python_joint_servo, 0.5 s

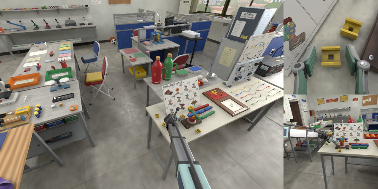R joints -23 71 157 129 -51 -35 -112, 874 237 26, 77 -16 -62, -21 -98 0, 50. Torso joints 704. Base. Camera 33 206 926, 71 32 -63, 42 -91 0
arm.servo_j([-0.400, 1.231, 0.157, 0.129, -0.890, -0.617, -1.948])
arm.gripper.move(0.050)
torso.move(0.704)
base.move(0.000, 0.000, 0.000)

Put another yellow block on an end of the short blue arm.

arm.servo_j([-0.400, 1.227, 0.158, 0.130, -0.894, -0.614, -1.942])
arm.gripper.move(0.010)
